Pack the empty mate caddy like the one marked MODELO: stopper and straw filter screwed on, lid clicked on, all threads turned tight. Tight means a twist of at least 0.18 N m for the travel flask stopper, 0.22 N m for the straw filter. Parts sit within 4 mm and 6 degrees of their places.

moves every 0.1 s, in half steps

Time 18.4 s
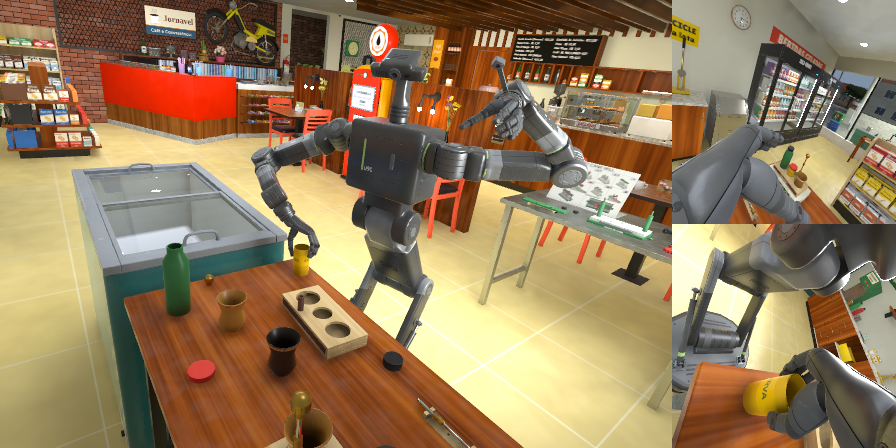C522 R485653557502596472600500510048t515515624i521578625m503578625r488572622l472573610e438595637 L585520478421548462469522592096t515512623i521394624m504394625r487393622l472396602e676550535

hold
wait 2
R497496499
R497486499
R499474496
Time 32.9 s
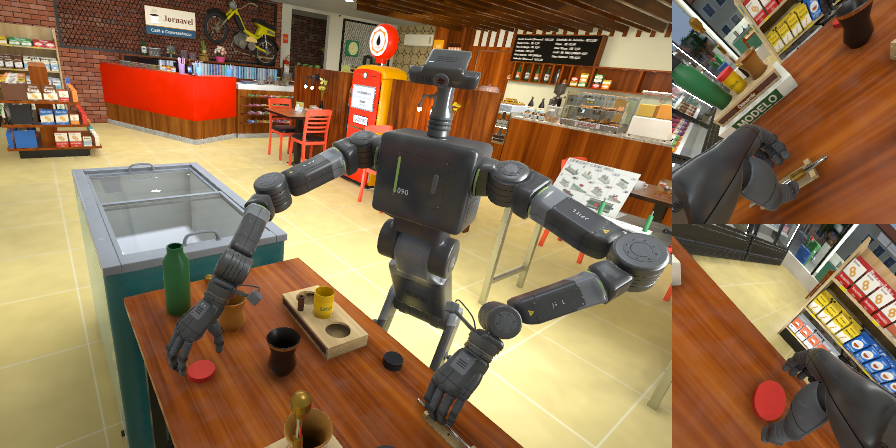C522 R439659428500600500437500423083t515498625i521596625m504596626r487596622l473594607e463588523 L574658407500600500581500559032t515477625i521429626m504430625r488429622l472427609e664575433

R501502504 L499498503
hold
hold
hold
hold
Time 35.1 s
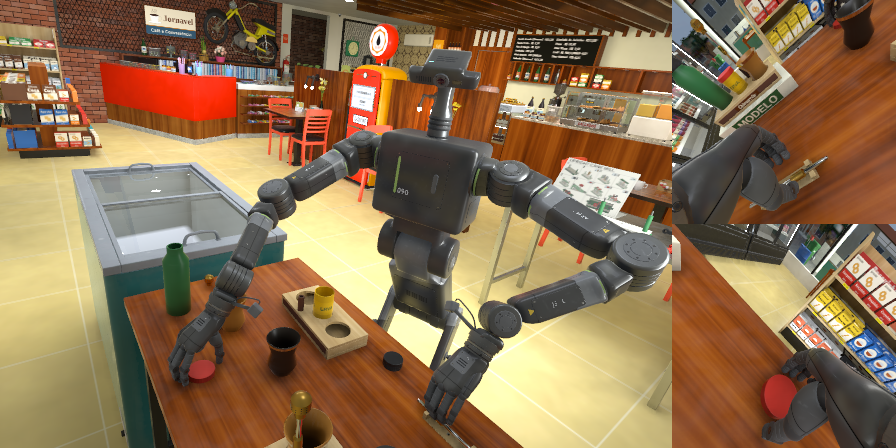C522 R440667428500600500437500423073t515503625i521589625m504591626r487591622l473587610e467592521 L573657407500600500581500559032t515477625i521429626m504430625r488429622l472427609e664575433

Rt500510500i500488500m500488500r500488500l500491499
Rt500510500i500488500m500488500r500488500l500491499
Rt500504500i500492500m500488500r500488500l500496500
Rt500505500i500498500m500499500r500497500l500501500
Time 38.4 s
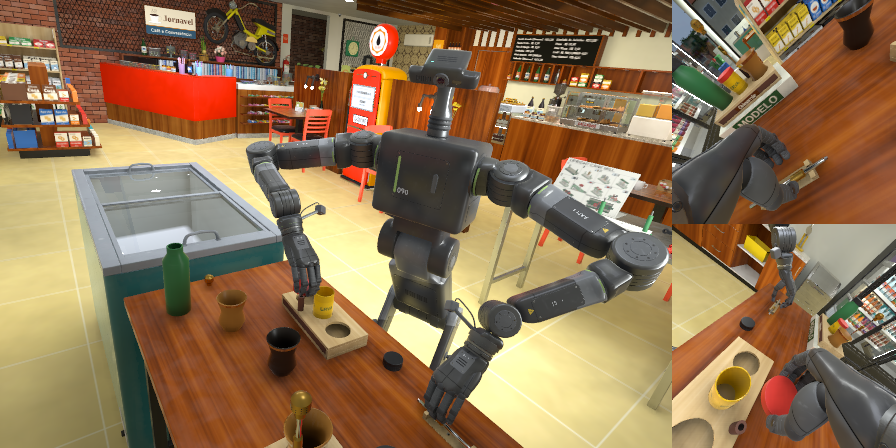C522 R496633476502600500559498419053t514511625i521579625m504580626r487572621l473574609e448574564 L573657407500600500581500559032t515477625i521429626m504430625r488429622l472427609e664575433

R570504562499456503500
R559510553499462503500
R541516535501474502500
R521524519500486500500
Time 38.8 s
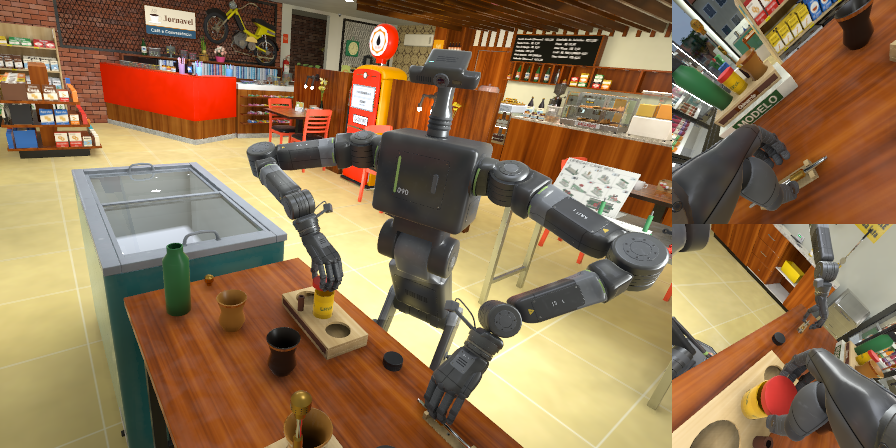C522 R507636486500600499577500436053t514511625i521579625m504580626r487572621l473574609e448575566 L573657407500600500581500559032t515477625i521429626m504430625r488429622l472427609e664575433

R508522506
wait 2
R499498503
hold
R500502500502500499500
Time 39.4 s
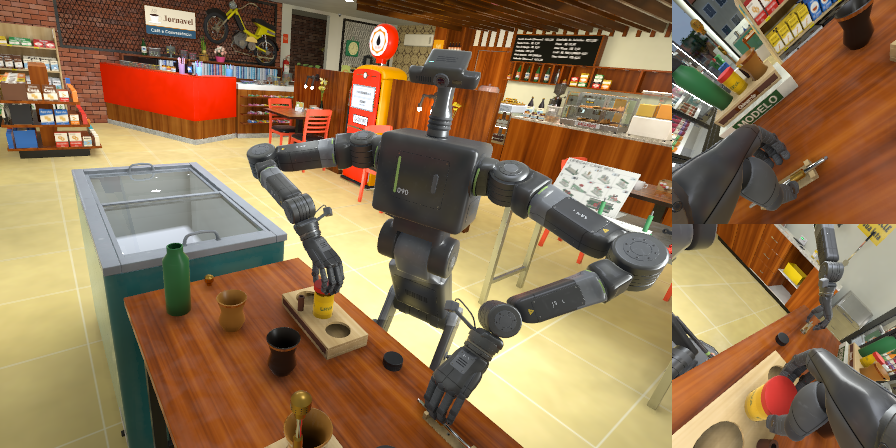C522 R508638486501600499577499437053t514511625i521579625m504580626r487572621l473574609e448576565 L573657407500600500581500559032t515477625i521429626m504430625r488429622l472427609e664575433

R502508499
R502514499503500501500
R500518500
R500518500t503537491
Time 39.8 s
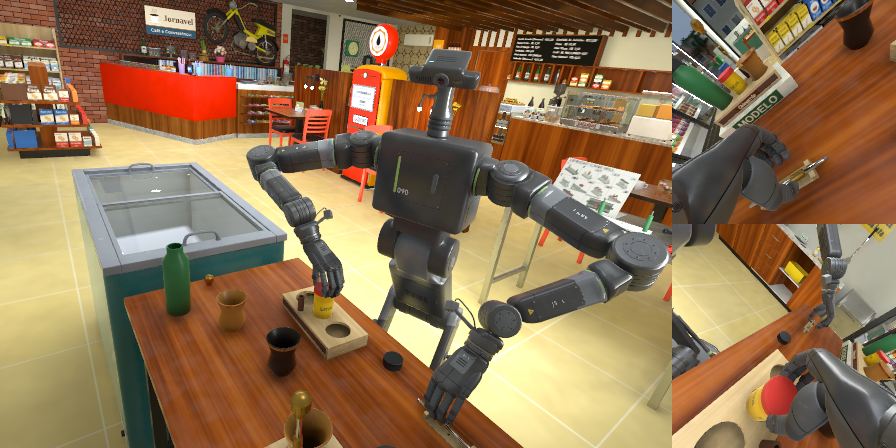C522 R508640486500600501577500437053t514511625i521579625m504580625r487572621l473574609e449578564 L573657407500600500581500559032t515477625i521429626m504430625r488429622l472427609e664575433

R499522503
R497528503
R498524501
R499530503
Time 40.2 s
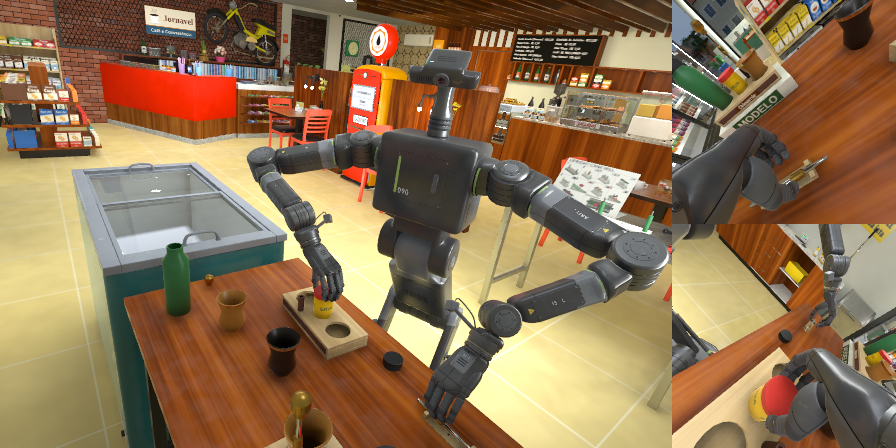C522 R508643485500600500577500437053t515511624i521578625m504579625r487571621l473574609e449579564 L574657407500600500581500559032t515477625i521429626m504430625r488429622l472427609e664575433

R497534503t503538491i499479496r501496500
R495536506
hold
R495526506r500499500
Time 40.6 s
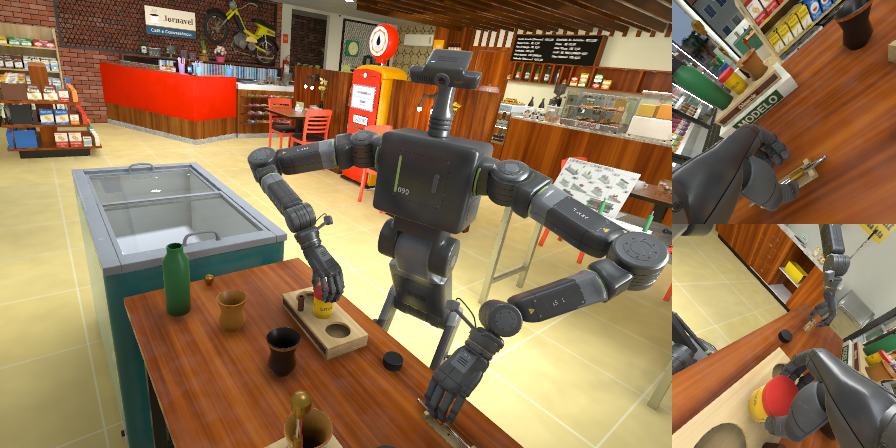C522 R508644485500600499577499437053t515509624i521577625m504578624r488570621l473574609e449580564 L574657407500600500581500559032t515477625i521429626m504430625r488429622l472427609e663575433

R495516506
R495508504
R495500504
R495496504
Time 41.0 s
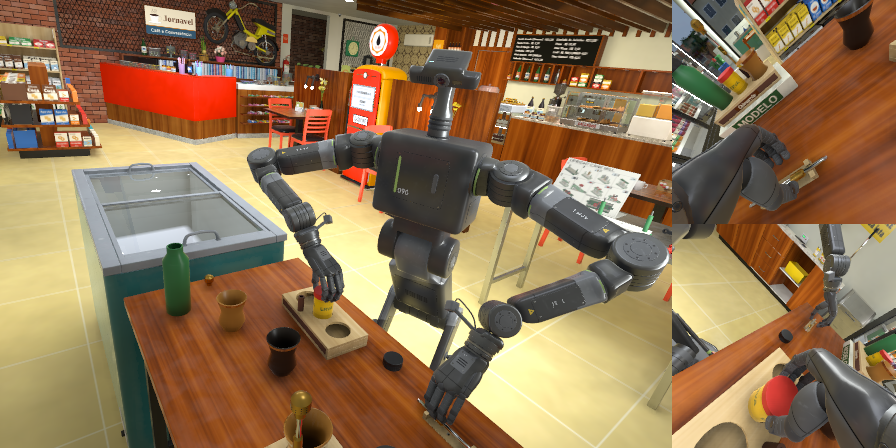C522 R508644485500600500578500437053t515510624i521578625m504579625r487571622l473574609e449579564 L573657407500600500581500559032t515477625i521429626m504430625r488429622l472427609e664575433

hold
R499498503
hold
hold
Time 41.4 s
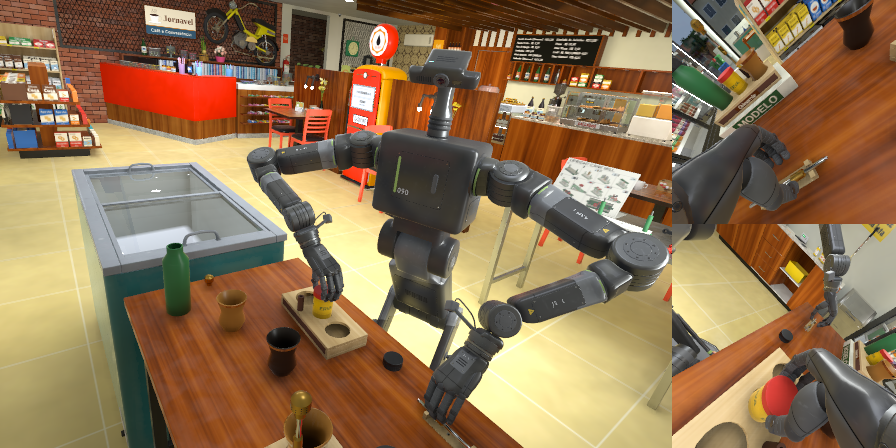C522 R508643486500600501577500437053t515510624i521578625m504579625r487571622l473574609e449579564 L573657407500600500581500559032t515477625i521429626m504430625r488429622l472427609e664575433

hold
Rt502531494i499483497m500490498 L501514502
Rt500512499i500493499m500496499r500499500 L503530501
Rt500499500i500501500m500501500r500501500 L502534499
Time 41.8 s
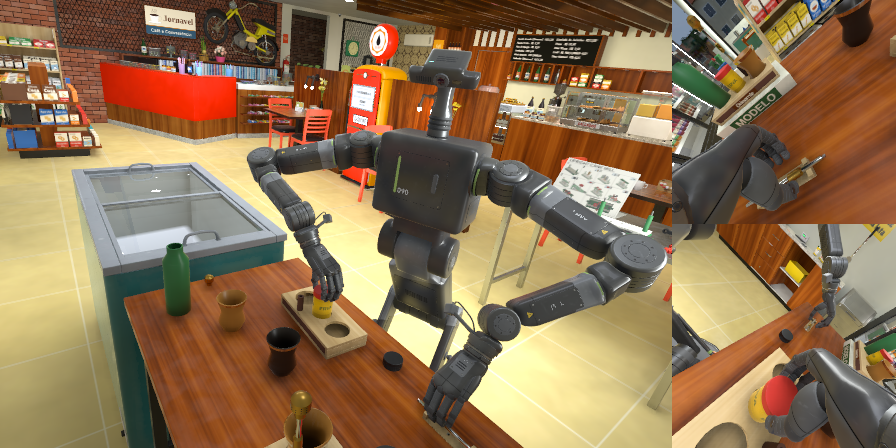C522 R508643486500600501577500437054t515510624i521578625m504579625r487571622l473574609e449579564 L574660407500600500581500559032t515477625i521429626m504430625r488429622l472427609e663577433

Rt500499500i500501500l500502500 L502528499
Rt500499500i500502500m500502500r500502500l500503500 L501522502
R499496503t500499500i500502500m500502500r500503500l500503500 L503516501
R501484502t500496499i500505500m500505500r500507500l500506500 L501508502
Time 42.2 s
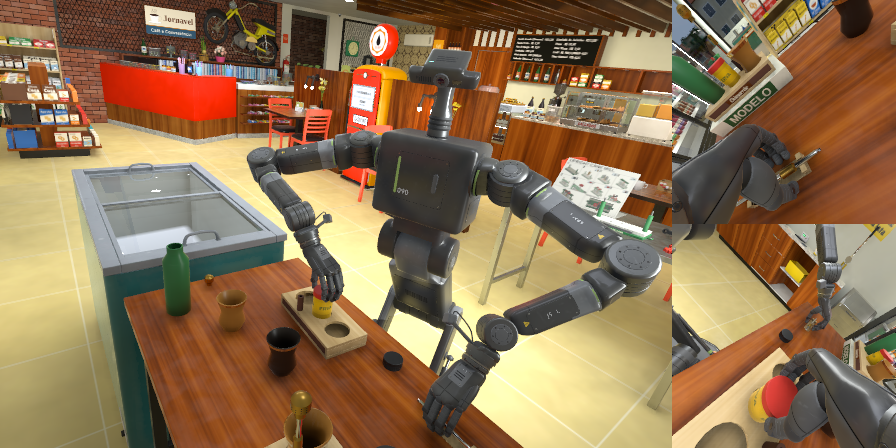C522 R508643486500600501577500437059t515507624i521581625m504581625r487573622l473576609e449579564 L574665407500600500581500559032t515477625i521429626m504430625r488429622l472427609e662579433

R500468500t500493499i500510500m500510500r500517500l500513500
R500462500t500494500l500513499
R501464502t500497500r500511499e496480499
R501478502t500500501
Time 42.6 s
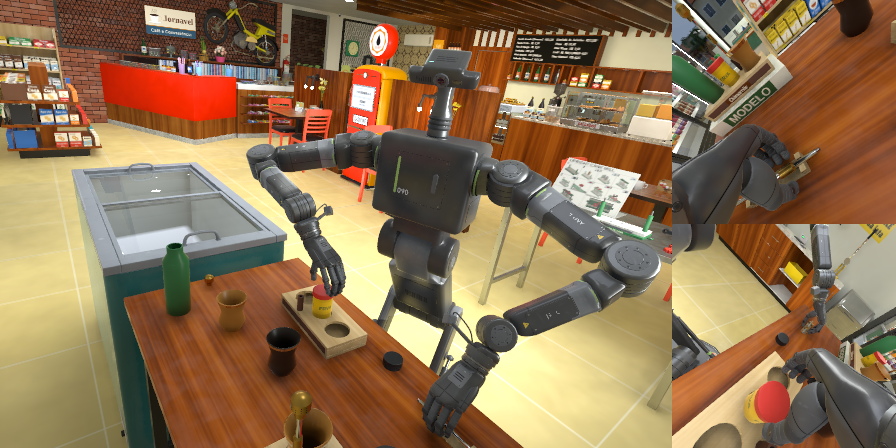C522 R508636486500600501577500437075t515501624i521591625m504591625r487590622l473590608e448576564 L574666407500600500581500559032t515477625i521429626m504430625r488429622l472427609e662580433

R501492502r500502500
Rt500501500
hold
Lt501492500i500507500m500507500
L500498500t501485500i501507501m500507501
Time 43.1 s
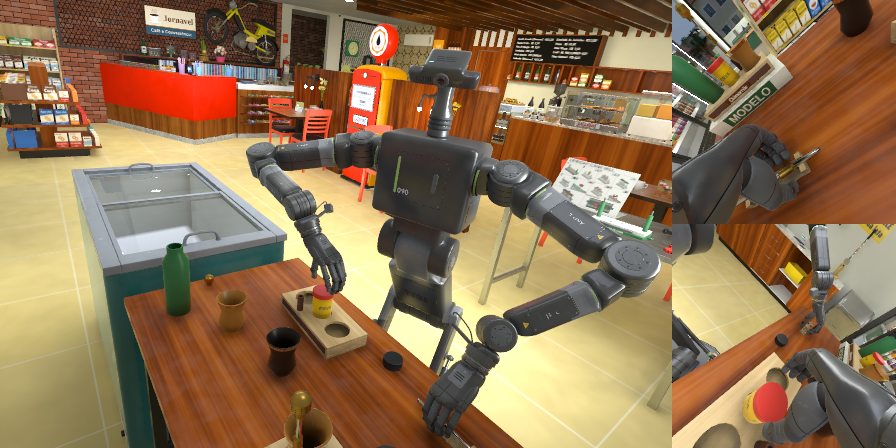C522 R508635486500600501577500437074t515502624i521591625m504591625r487592622l473591608e448575564 L574666407500600500581500559032t515477625i521430626m504430625r488429622l472427609e662580433

Li501507500m500508500
Li500507500m500507500
Li499509499
Lt500495499i499509499m500506499
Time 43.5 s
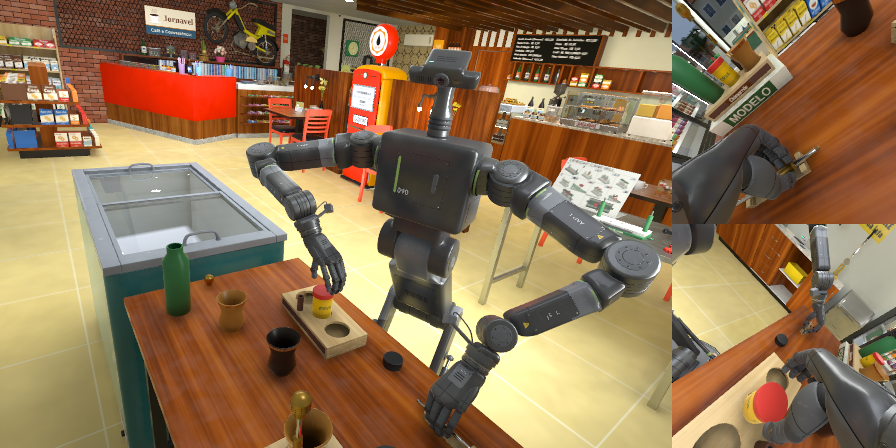C522 R508635486500600501577500437074t515502624i521591625m504591625r487592622l473591608e448575564 L574666407500600500581500559011t516465625i521439627m504439626r488429622l472427609e662580433

Lt500491497i499511497m500508497
Lt500488496i499511497m500508496
Lt500486495m500508495
Lt500483495
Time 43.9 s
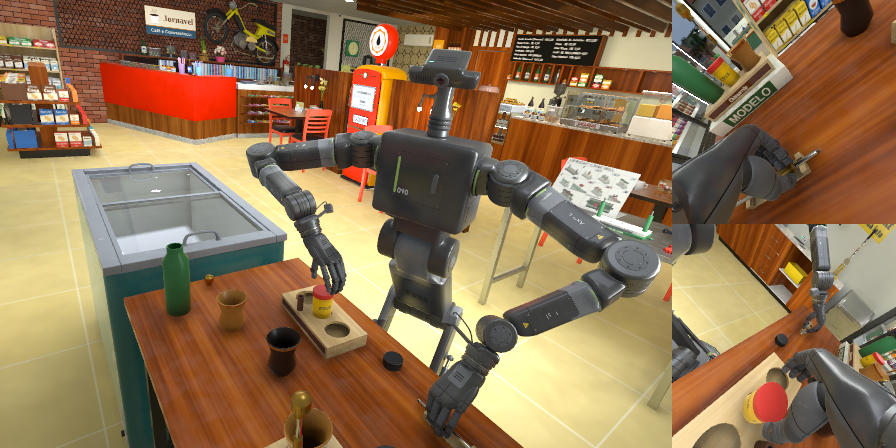C522 R508635486500600501577500437074t515502624i521591625m504591625r487592622l473591608e448575564 L574666407500600500581500559009t515466625i521442626m504442625r488429622l472427609e662580433

Lt500480494
hold
hold
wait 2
L500500500
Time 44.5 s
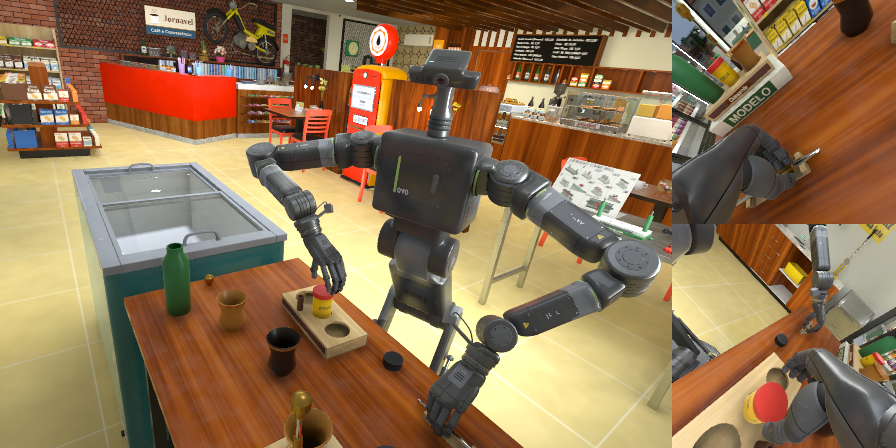C522 R508635486500600501577500437074t515502624i521591625m504591625r487592622l473591608e448575564 L574666407500600500581500559009t515465625i521442627m503441625r488429622l472427609e662580433

hold
hold
R499466503494504500500 L500486500
R499432503485508500500 L498470501
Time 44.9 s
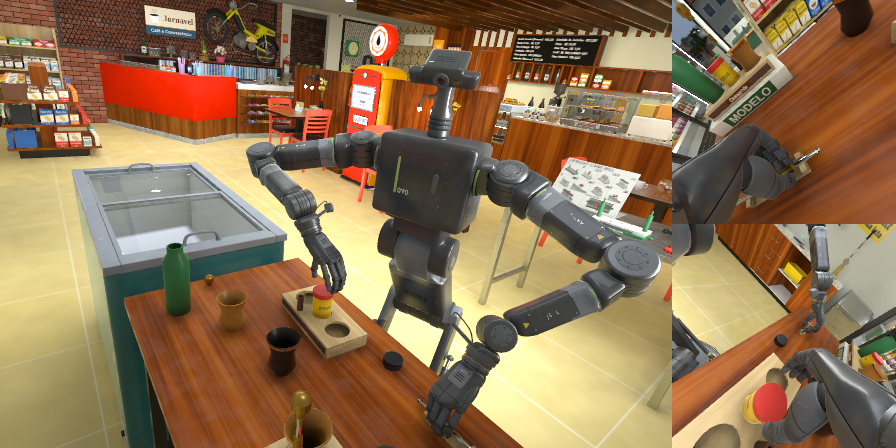C522 R508633486500600499577499436074t515502624i521591625m504591625r487592622l473591608e448574565 L574665406500600500581500559008t515465625i521442627m503441625r488429622l472427609e662579433

R499408504482510502500 L493450504501500502500
R500398506480512502500 L480438510506502505500
R494392502478516503500 L449442516515506508500
R484398497475518502500 L419456524526508510500e452488469
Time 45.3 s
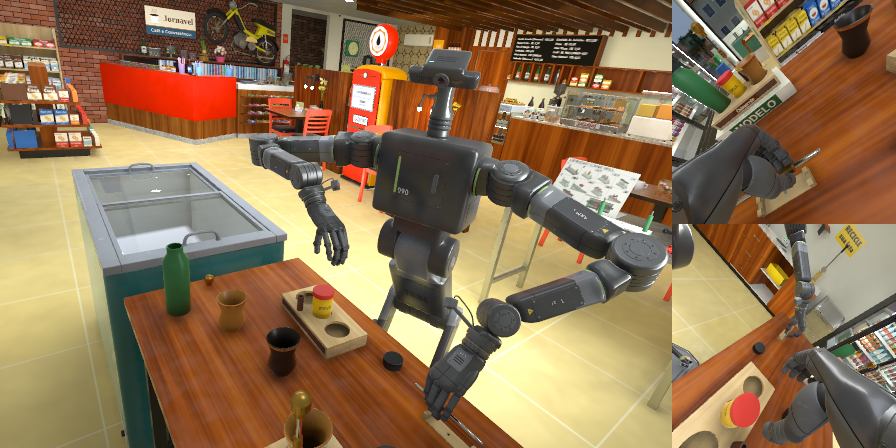C522 R508615486498599486572492431074t515502624i521591625m504591625r487592622l473591608e447567574 L571656408498600503581500558008t515465625i521442627m503441625r488429622l472427609e662575431

R454424481477522501500 L404464528531510511500e439492465
R426452467479526500500 L402466529530510514500e435496468
R409478458484528497500 L405466532530508514500e437502474
R404492455490528495500 L407464536532508515500
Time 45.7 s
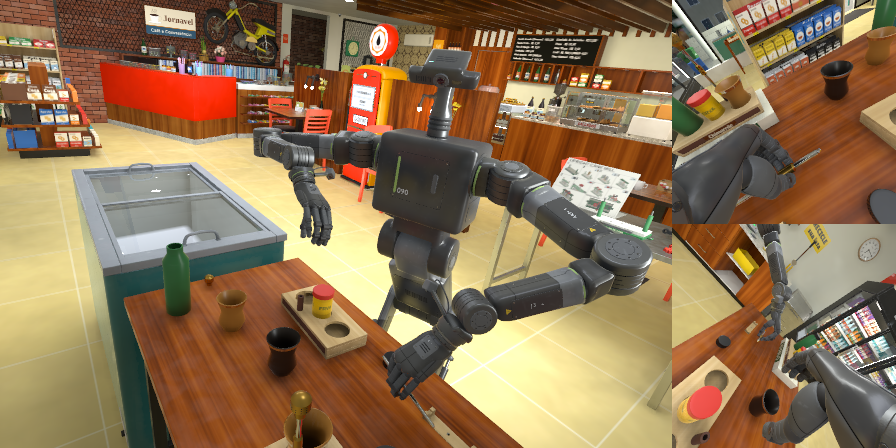C522 R493600479493595470557479420074t515502624i521591625m504591625r487592622l473591608e449564582 L548647416489595528586495551008t515465625i521442627m503441625r488429622l472427609e648574425

R404500455494528494500 L410462541532508515500
R406506454498528492500e498498492 L415464548533508517500
R408514454496528493500 L421464555535506516500
R410520455494528494500 L423464560535506518500
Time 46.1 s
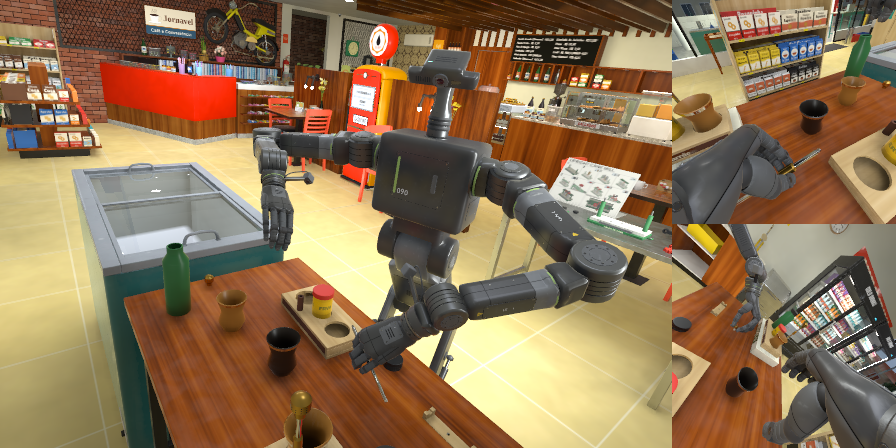C522 R472602469493595469537473411074t515502624i521591625m504591625r487592622l473591608e448564580 L529639427481584551589493544008t515465625i521442627m503441625r488429622l472427609e635579422

R424526465491524497500 L428464563533506519500
R437526472489522499500 L431466568535506518500
R457522482490516501500 L437466572535504518500e457538510
R473514488494510500500 L439466578536504520500e458540513
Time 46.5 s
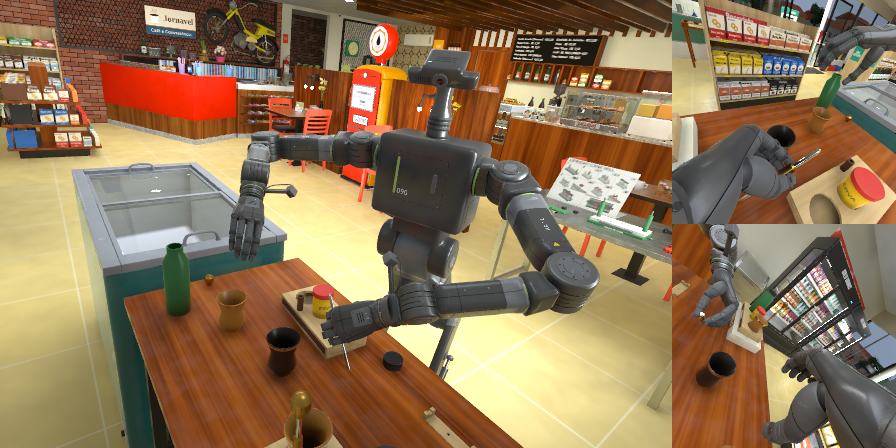C522 R458607462489593464523467408074t515502624i521591625m504591625r487592622l473591608e448567579 L513632442474565572592494539008t515465625i521442627m503441625r488429622l472427609e625587423

R487506493496506501500 L443466579536502520500
L451468583538502520500
L457468589540500519500
L462470592540500519500
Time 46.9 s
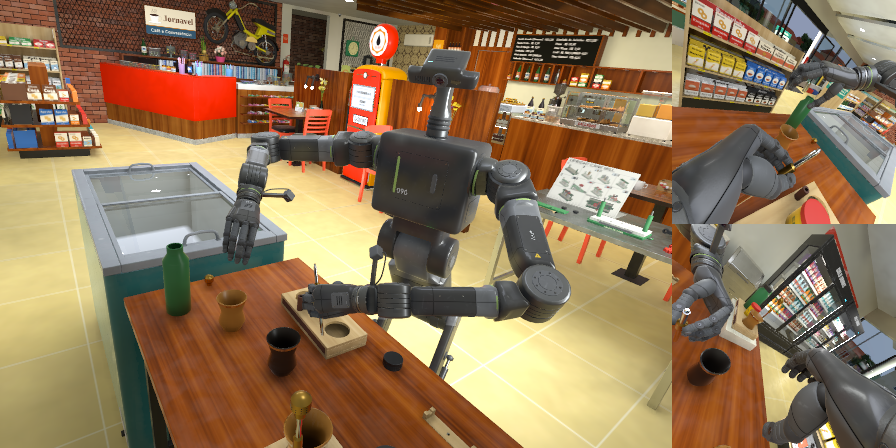C522 R456608461488592463520465408074t515502624i521591625m504591625r487592622l473591608e448567578 L501624461468538587593497536008t515465625i521442627m503441625r488429622l472427609e617598429

L466470593538500520500
L468472590538498520500
L472480582535498516500e471564555
L478492568527500512500e475556554
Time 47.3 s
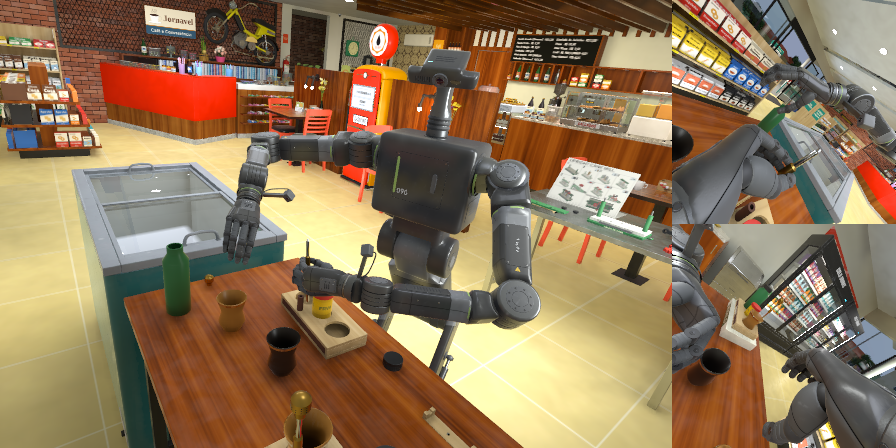C522 R456608461488592463520465408074t515502624i521591625m504591625r487592622l473591608e448568578 L494617480465509593593499536008t515465625i521442627m503441625r488429622l472427609e611613440

L486508540518500509500e483542545
L495520518e494528533
L501516504
hold
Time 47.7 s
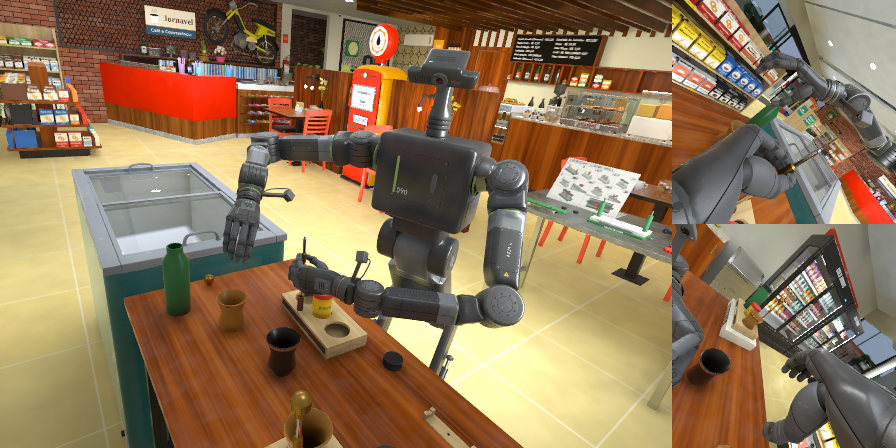C522 R456608461488592463520465408074t515502624i521591625m504591625r487592622l473591608e448567578 L491620486464500593593500536008t515465625i521442627m503442625r488429622l472427609e609619447

hold
hold
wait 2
R504496501 L506496500
hold
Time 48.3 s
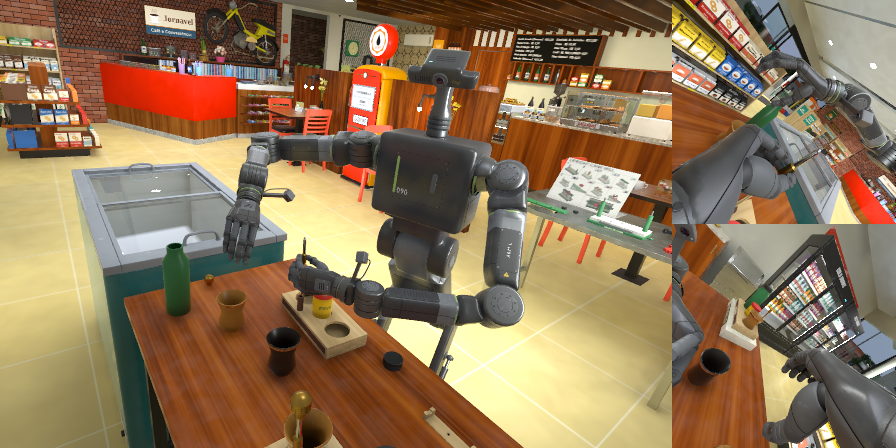C522 R456608461488592463520465408074t515502624i521591625m504591625r487592622l473591608e448567578 L492620485464500593593500536008t515465625i521442627m503442625r488429622l472427609e609619447

hold
L503498501
hold
L503498501503500501500
L501498504508500504500
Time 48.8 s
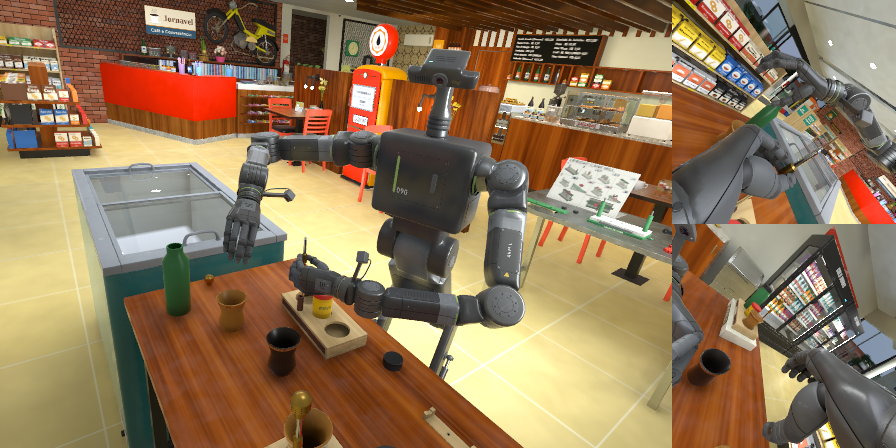C522 R456608461488592463520465408074t515502624i521591625m504591625r487592622l473591608e448567578 L492620486464500593593500536008t515465625i521442627m503442625r488429622l472427609e610620447

L499498504511500507500
L499498503
hold
R504498499
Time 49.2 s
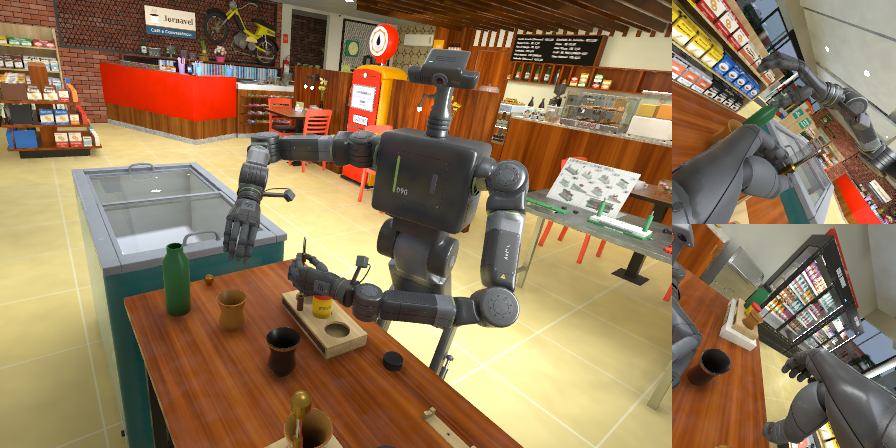C522 R456608461488592463520465408074t515502624i521591625m504591625r487592622l473591608e448567578 L491620486465494593593501536008t515465625i521442627m503442625r488429622l472427609e609622451

hold
L504500499
L504504499
L502508499
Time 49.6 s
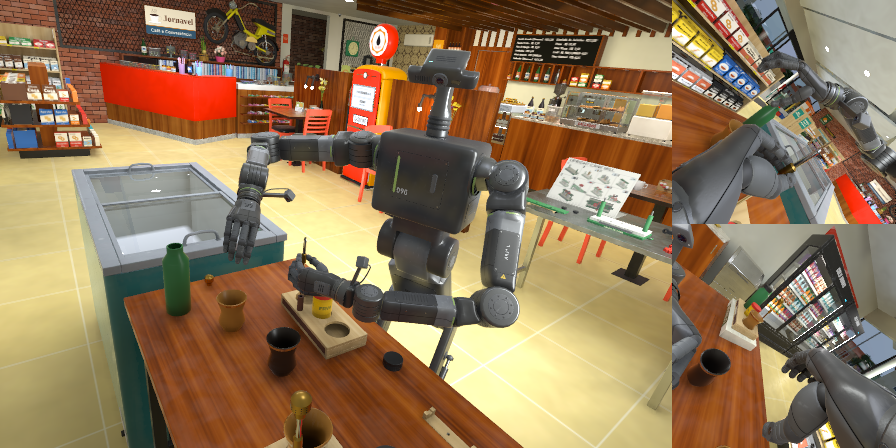C522 R456608461488592463520465408074t515502624i521591625m504591625r487592622l473591608e448567578 L491620486464494593593501536008t515465625i521442627m503442625r488429622l472427609e609623451

L502508499502500499500
L504508499
L504508499
L503508501
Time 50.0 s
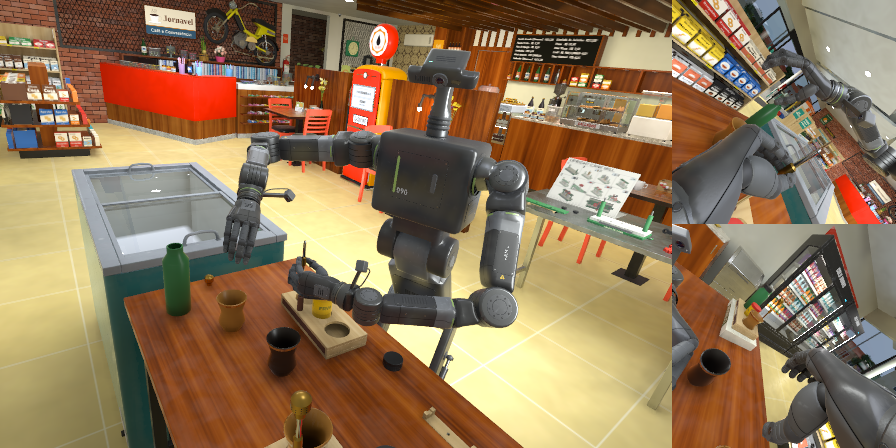C522 R456608461488592463520465408074t515502624i521591625m504591625r487592622l473591608e448567578 L491622486465494593593500536008t515465625i521442627m503442625r488429622l472427609e609624453

L503510501
L503510501
L502510499
L502508499
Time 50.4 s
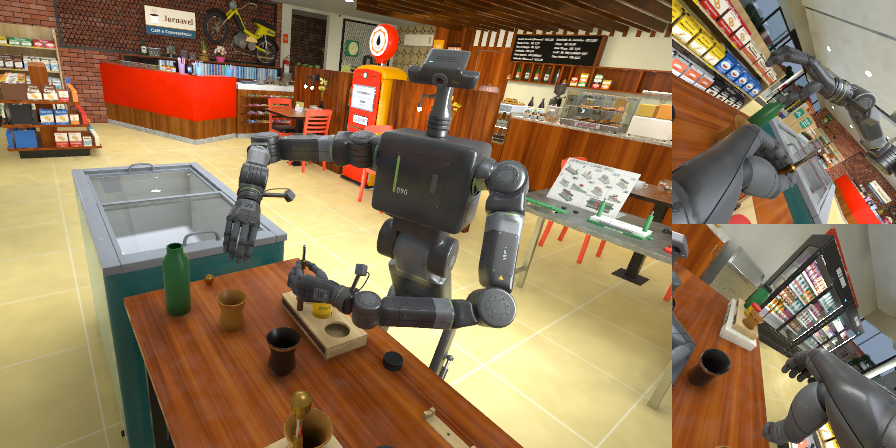C522 R456608461488592463520465408074t515502624i521591625m504591625r487592622l473591608e448567578 L491625486464494593593500536008t515465625i521442627m503442625r488429622l472427609e609625454

L503508501
L503510501
L503510501
L502510499
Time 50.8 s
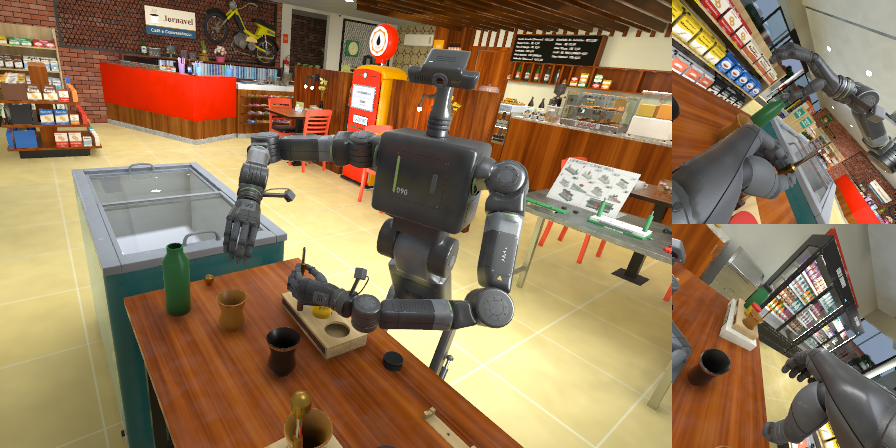C522 R456608461488592463520465408074t515502624i521591625m504591625r487592622l473591608e448567578 L491628486464494593593500536008t515465625i521442627m503442625r488429622l472427609e608626456

L504510499
L504510501
L503508501
L502508499
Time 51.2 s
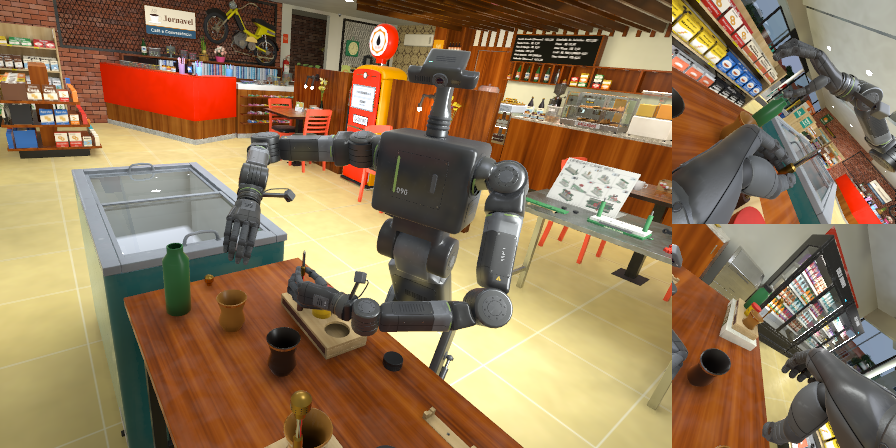C522 R456608461488592463520465408074t515502624i521591625m504591625r487592622l473591608e448567578 L491630486464494593593500536008t515465625i521442627m503441625r488429622l472427609e608627457

L502508499
L503510501
L503510501
L503510501
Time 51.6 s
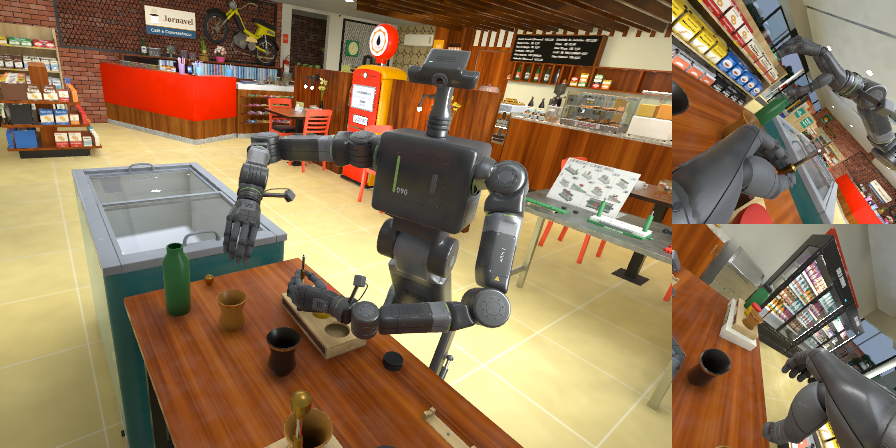C522 R456608461488592463520465408074t515502624i521591625m504591625r487592622l473591608e448567578 L491633486464494593593500536008t515465625i521442627m503442625r488429622l472427609e608627458

L502508499
L502506499
L504496499
hold
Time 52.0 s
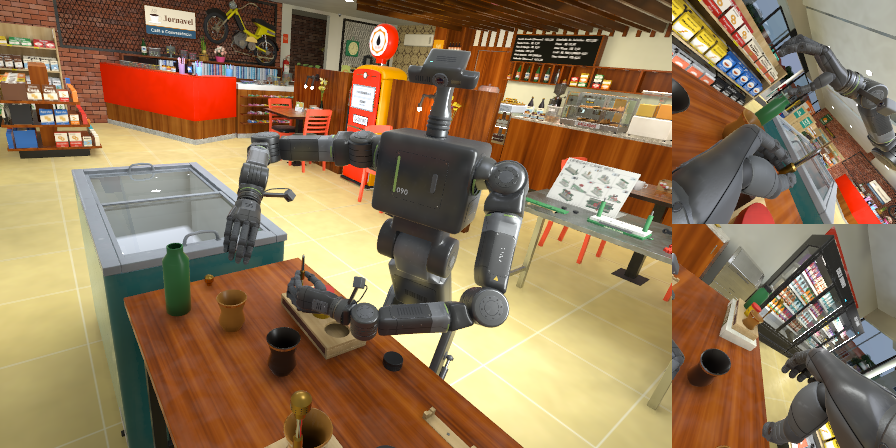C522 R456608461488592463520465408074t515502624i521591625m504591625r487592622l473591608e448567578 L491633486465494593593500536008t515465625i521442627m503441625r488429622l472427609e607628459

L502498499
hold
hold
hold
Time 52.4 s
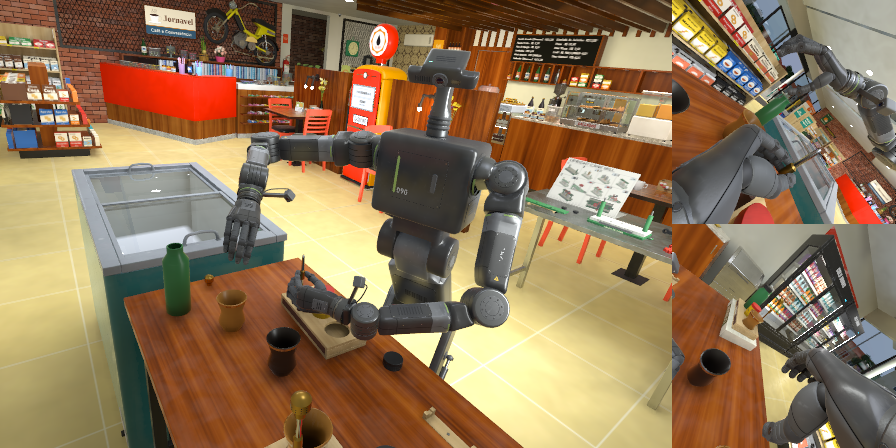C522 R456608461488592463520465408074t515502624i521591625m504591625r487592622l473591608e448567578 L491633486464494593593500536008t515465625i521442627m503442625r488429622l472427609e607627459

R470488497507510487500t500496500i500505500m500505500r500504500l500504499 L504498499t499498499i500505498m501500500
R433478494512518473500t500490500i500511500m500510500r500509500l500508497 Lt501500500i500501500m500501500
R407470492514524464500t500490500i500511500m500511500r500511500l500509496 Lt500501500i500499500m500499500r500499500l500499500
R399470492517528461500t500493500l500507497 Li500498500m499498500r500498500l500498500
